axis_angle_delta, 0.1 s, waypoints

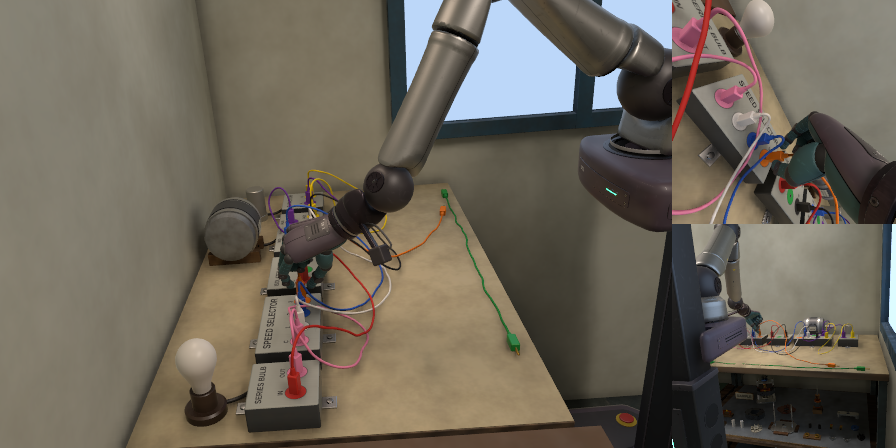R 667 73 82, 20 -40 -90, 97 19 14, 10, tips 16 29 124, 15 64 124, 7 44 73, -10 40 67, -21 39 59. Base. Camera 600 985 580, 0 -92 -40, -100 3 -8

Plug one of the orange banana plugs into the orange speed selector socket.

position: 0.1 -0.4 1.2; rotation: 0.85 0.49 0.16 3.1; gripper: 1.0; thumb: -0.1 0.0 0.0; index: 0.0 -0.1 0.1; middle: 0.0 -0.1 0.1; ring: 0.0 0.0 -0.1; little: 0.1 0.0 0.0
base: -0.1 0.0 0.0
